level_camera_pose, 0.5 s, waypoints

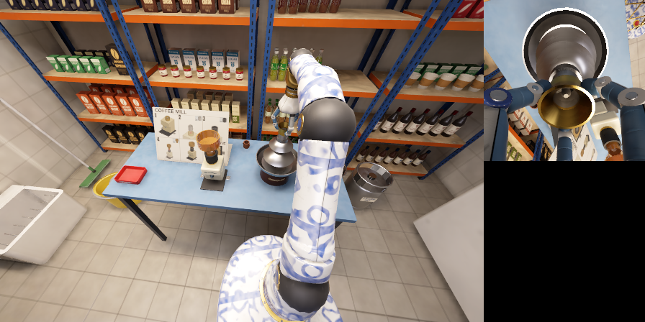R 182 439 583, 0 100 0, -83 0 -55, 41, tips 0 -26 146, 25 15 146, -26 16 146. Base. Camera 753, 0 74 67, 100 0 0
R545610396500600500417500445041t500500500i500500500m500500500 B500500500

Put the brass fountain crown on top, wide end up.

R545610396500600500417500445044t500499500i501500500m499501500
